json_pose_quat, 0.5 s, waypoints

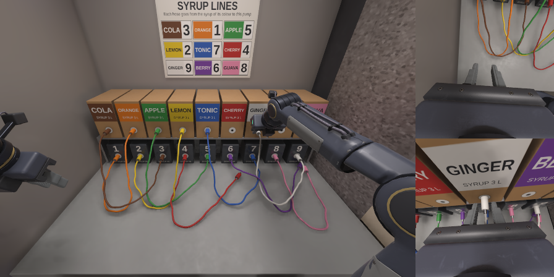R 640 -214 204, 70 0 -71, 0 -100 0, 30. L 342 387 217, 43 0 -90, 0 -100 0, 30. Base. Head 0 31. Camera 62 1 515, 86 0 -52, 0 -100 0
{"right": {"position": [0.640, -0.214, 0.204], "rotation": [0.002, 0.926, 0.000, 0.378], "gripper": 0.030}, "left": {"position": [0.342, 0.387, 0.217], "rotation": [0.001, 0.976, 0.000, 0.219], "gripper": 0.030}, "base": [0.000, 0.000, 0.000], "head": [0.001, 0.542]}

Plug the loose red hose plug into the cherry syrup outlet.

{"right": {"position": [0.571, -0.175, 0.201], "rotation": [0.018, 0.922, -0.049, 0.384]}, "head": [0.000, 0.544]}
